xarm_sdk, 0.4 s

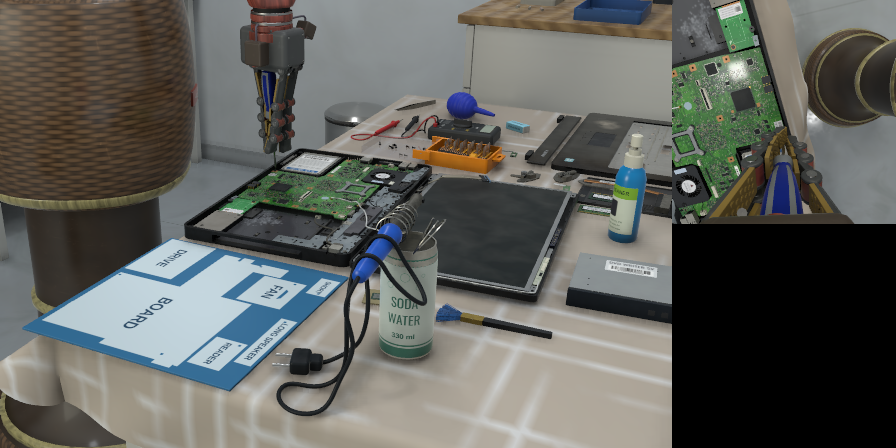R 348 -167 65, 0 0 -100, -80 60 0, 11. Base. Camera 416 -1443 457, 2 92 -39, 100 -2 1
arm.set_servo_cartesian([348.2, -166.6, 64.7, 179.8, 0.0, -126.9])
arm.set_gripper_position(68)
base.move(0.0, 0.0, 0.0)

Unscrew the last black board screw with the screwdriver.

arm.set_servo_cartesian([347.8, -165.8, 63.3, 180.1, -0.4, -168.8])
arm.set_gripper_position(9)
base.move(0.0, -0.1, 0.0)
